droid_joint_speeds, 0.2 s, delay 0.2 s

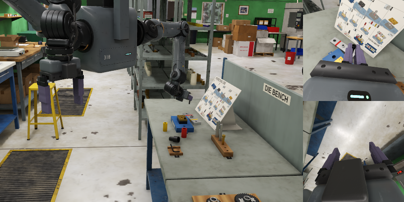R joints 2 127 -6 115 -70 32 118, 353 -497 479, 0 0 -100, 0 -100 0, 94. L joints 28 95 -103 122 -31 -89 13, 97 638 197, 9 88 -46, 99 -11 -2, 12. Torso joints 628. Base. Camera 1008 -969 730, -58 76 -29, 79 61 3

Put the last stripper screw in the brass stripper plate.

[0.00, 0.00, 0.00, 0.00, 0.00, 0.00, 0.00, 0.00, -0.08, 0.04, -0.18, 0.12, 0.38, -0.27, -0.07, 1.00, 0.000, 0.000, 0.000, 0.00]
